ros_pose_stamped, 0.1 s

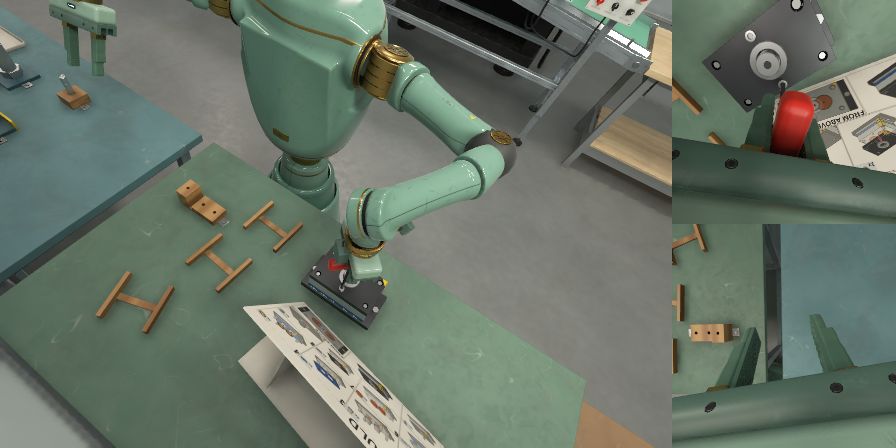R 465 -272 311, 46 8 -88, 18 -98 0, 51. L 462 421 181, -1 1 -100, 73 69 0, 20. Base. Camera 772 482 798, -52 -20 -83, -54 83 14
right_pose: {position: {x: 0.4645, y: -0.2723, z: 0.3108}, orientation: {x: -0.967, y: -0.088, z: -0.240, w: 0.022}}
right_gripper: {position: 0.0507}
left_pose: {position: {x: 0.4617, y: 0.4209, z: 0.1805}, orientation: {x: -0.395, y: -0.919, z: -0.001, w: 0.005}}
left_gripper: {position: 0.0195}
base: {forward: 0.0000, left: 0.0000, turn_left: 0.000}

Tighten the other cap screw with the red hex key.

right_pose: {position: {x: 0.4648, y: -0.2723, z: 0.3108}, orientation: {x: -0.967, y: -0.088, z: -0.240, w: 0.022}}
left_pose: {position: {x: 0.4634, y: 0.4218, z: 0.1791}, orientation: {x: -0.562, y: -0.827, z: 0.001, w: 0.001}}
left_gripper: {position: 0.0005}
base: {forward: 0.0001, left: 0.0000, turn_left: 0.000}
